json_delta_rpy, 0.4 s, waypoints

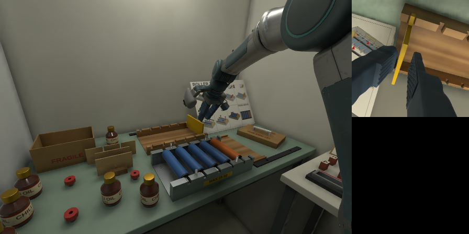R 670 -227 119, 45 -1 -89, 3 100 0, 20. Base. Camera 117 223 377, 82 -46 -34, -48 -88 3

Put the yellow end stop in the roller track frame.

{"arm": {"position": {"x": 39.5, "y": -6.5, "z": -15.4}, "rotation": {"roll": -0.4, "pitch": -3.1, "yaw": 0.0}}}
